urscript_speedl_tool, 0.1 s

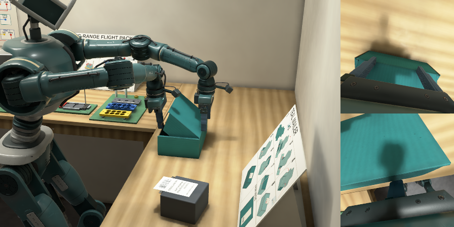R -37 685 1533, 13 99 -1, -19 2 -98, 0. L 137 684 1561, 1 100 0, -20 0 -98, 110. Base. Camera 779, 0 38 92, 100 0 0

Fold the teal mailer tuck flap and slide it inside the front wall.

speedl(in_tool([0.002, -0.002, 0.030, -0.02, -0.18, 0.01]), a=5) # right
rq_move(255) # right
speedl(in_tool([0.000, 0.000, 0.000, 0.00, 0.00, 0.00]), a=5) # left
rq_move(0) # left
set_base([0.000, 0.000, 0.00])
